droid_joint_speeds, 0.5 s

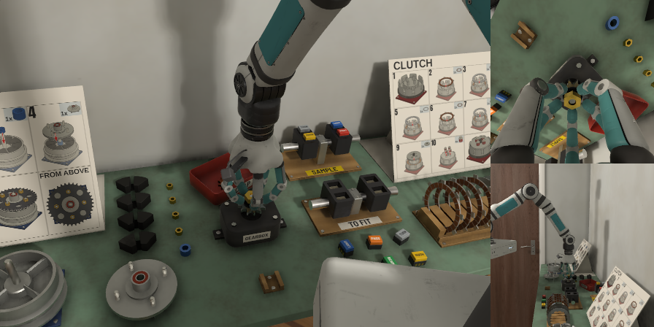R joints -35 46 99 0 35 21, 508 316 102, 0 0 -100, 97 24 0, 36, tips 0 -26 146, 25 -8 146, 15 20 146, -15 21 147, -25 -8 147. Torso joints 821. Base. Camera -124 272 664, 79 8 -61, 13 -99 4

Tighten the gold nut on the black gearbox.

[0.00, -0.01, 0.01, 0.00, -0.02, -1.96, 0.78, 0.000, 0.000, 0.000, 0.000, 0.000, 0.000, 0.000, 0.000, 0.000, 0.000, 0.000, 0.000, 0.000, 0.000, 0.000, 0.000, 0.000, 0.000, 0.000]
